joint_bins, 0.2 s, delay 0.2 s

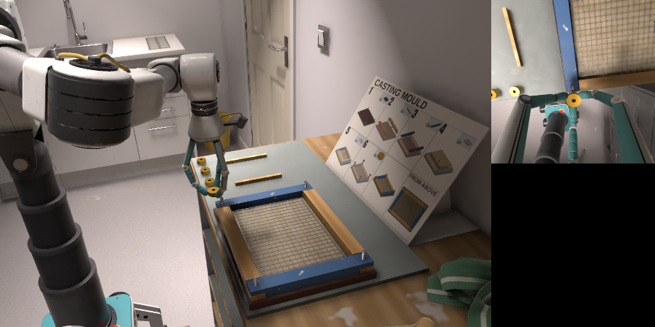R joints 82 59 -99 131 77 -81 -159, 437 -208 946, -1 0 -100, -61 -80 0, 23, tips 0 -17 199, 16 9 200, -15 9 199. Torso joints 446. Base. Camera 315 -1049 1459, 21 86 -47, 96 -27 -6

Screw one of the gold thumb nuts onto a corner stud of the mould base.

128 125 128 121 131 128 114 12 128 128 128 128 128 128 128 128 128 128 128 128 128
